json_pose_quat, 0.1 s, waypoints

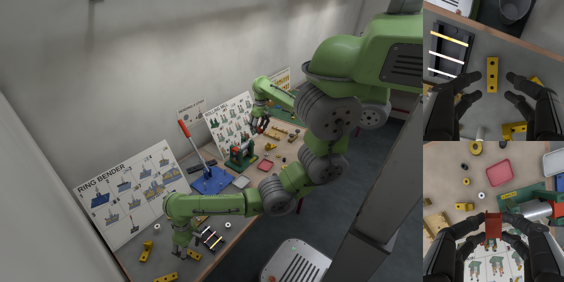R 497 -168 192, -1 0 -100, 27 96 -1, 21, tips 19 -18 146, 18 19 146, -18 18 146, -18 -19 146. L 338 499 55, 0 -1 -100, -31 95 -1, 39, tips 18 27 146, 18 -27 146, -18 -27 146, -18 27 146. Base. Camera -61 698 841, 61 -55 -58, -71 -71 -7
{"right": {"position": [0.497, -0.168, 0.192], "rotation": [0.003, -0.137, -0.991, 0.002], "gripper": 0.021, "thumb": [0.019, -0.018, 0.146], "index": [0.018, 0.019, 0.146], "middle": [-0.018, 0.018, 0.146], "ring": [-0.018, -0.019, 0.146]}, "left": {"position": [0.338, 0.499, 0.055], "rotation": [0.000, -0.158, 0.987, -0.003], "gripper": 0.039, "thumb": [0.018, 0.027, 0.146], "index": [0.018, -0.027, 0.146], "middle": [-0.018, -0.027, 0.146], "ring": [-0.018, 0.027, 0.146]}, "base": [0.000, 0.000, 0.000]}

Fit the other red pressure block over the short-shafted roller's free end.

{"right": {"position": [0.529, -0.122, 0.197], "rotation": [0.000, -0.018, -1.000, -0.001], "gripper": 0.006, "thumb": [0.019, 0.002, 0.137], "index": [0.018, -0.009, 0.132], "middle": [-0.018, -0.009, 0.132], "ring": [-0.018, 0.009, 0.132]}, "left": {"position": [0.337, 0.501, 0.055], "rotation": [0.001, -0.158, 0.987, 0.001], "thumb": [0.018, 0.028, 0.146], "index": [0.018, -0.028, 0.146]}, "base": [-0.001, 0.000, 0.000]}
